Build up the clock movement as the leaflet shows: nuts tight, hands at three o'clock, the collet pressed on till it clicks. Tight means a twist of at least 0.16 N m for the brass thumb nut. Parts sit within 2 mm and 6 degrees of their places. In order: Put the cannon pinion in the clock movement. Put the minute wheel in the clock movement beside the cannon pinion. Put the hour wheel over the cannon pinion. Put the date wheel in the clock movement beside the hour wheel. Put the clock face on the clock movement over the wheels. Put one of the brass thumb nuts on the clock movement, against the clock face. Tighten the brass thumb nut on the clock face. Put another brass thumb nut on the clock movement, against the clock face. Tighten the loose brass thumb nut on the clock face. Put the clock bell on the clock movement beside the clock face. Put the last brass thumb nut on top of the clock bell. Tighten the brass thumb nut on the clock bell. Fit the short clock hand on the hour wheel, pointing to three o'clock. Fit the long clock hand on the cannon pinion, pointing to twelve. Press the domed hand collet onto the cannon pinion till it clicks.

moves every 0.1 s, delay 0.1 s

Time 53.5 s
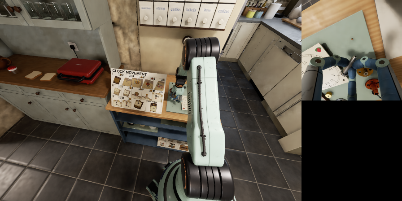C549 R554670401500600500456500590007t500484632i507506631m493506630e542545340

R513499493500503500500 B502495516
R513500492500503500500 B502495518
R513500492500504500500 B502494519
R514500492500504500500 B502494519
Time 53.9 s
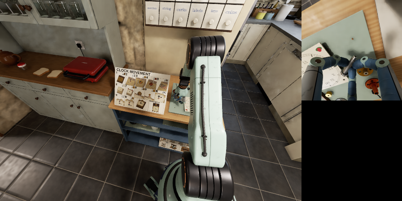C549 R560669397500600500461500592007t500484632i507506631m493506630e545544339

R515500491500504500500 B503494520
R515500490500504500500 B503493521
R515500489500504500500 B503493522
R517500489500505500500 B503493523
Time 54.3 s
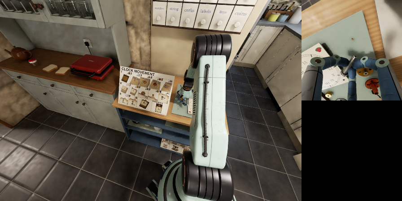C549 R566670393500600500467500594007t500484632i507506631m493506630e549542337

R516500488499505499500 B503493523
R516500488499505499500 B503493523
R515500488500505500500 B503493523
R516500487500505500500 B503492524
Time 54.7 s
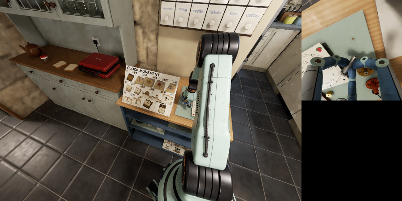C549 R573670387500600500475500597007t500484632i507506631m493506630e552540335

R516500486500505500500 B503492525
R516500487500504500500 B503492524
R515499486500504500500 B503492524
R515500486500505500500 B503493524
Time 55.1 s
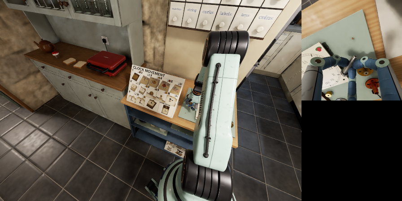C549 R580670381500600500481500598007t500484632i507506631m493506630e556538333

R514500485500505500500 B503493525
R514500485499505500500 B503493524
R514500486499505499500 B503492523
R513500486500505499500 B503493522
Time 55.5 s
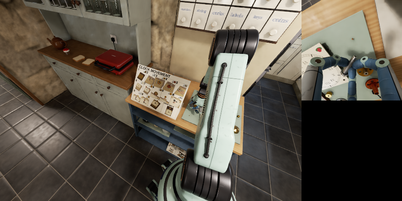C549 R587670375500600500489500599007t500484632i507506631m493506630e560537331

R512500486500504500500 B502493522
R512500485500504500500 B502493522
R512500486500504500500 B503493522
R511500486500504500500 B503494521
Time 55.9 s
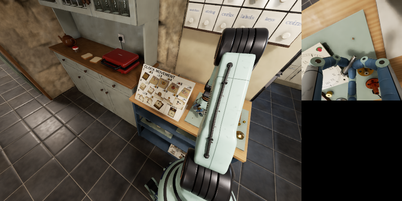C549 R592670369500600500495500600007t500484632i507506631m493506630e563535329

R509500487499504500500 B503494519
R509499487500504500500 B502494518
R509500488500504500500 B502494518
R509500488500503500500 B502495517
